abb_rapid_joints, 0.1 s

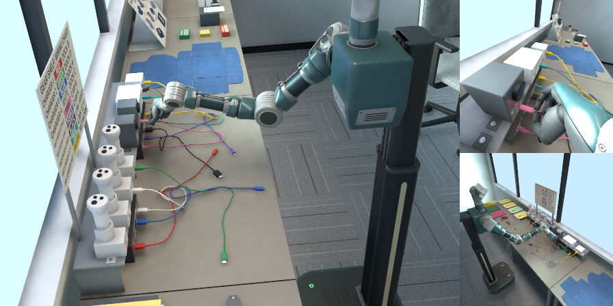R joints 35 14 4 67 -25 -73 93, 684 -413 123, 50 -1 -87, -2 -100 0, 0, tips 17 37 106, 20 54 107, 7 43 72, -10 40 63, -21 39 57. Torso joints 734. Base. Camera 492 1343 1168, -4 -82 -57, -99 9 -5
MoveAbsJ [35.4,14.2,3.8,67.1,-25.1,-72.5,93.4], vmax, fine, tool0;
g_MoveTo 0.0;
Set_thumb [17.2,36.6,106.0];
Set_index [19.8,53.6,107.4];
Set_middle [6.7,43.4,71.5];
Set_ring [-10.0,40.0,63.5];
Set_little [-20.9,39.2,57.4];
Set_torso [734.3];
Set_base [0.0,0.0,0.0];

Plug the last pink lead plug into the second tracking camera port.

MoveAbsJ [38.2,13.8,2.9,62.5,-25.6,-69.6,94.5], vmax, fine, tool0;
Set_thumb [19.1,47.8,100.0];
Set_index [21.8,41.6,101.4];
Set_middle [6.8,43.5,69.2];
Set_ring [-10.0,40.1,61.3];
Set_little [-20.4,39.2,56.1];
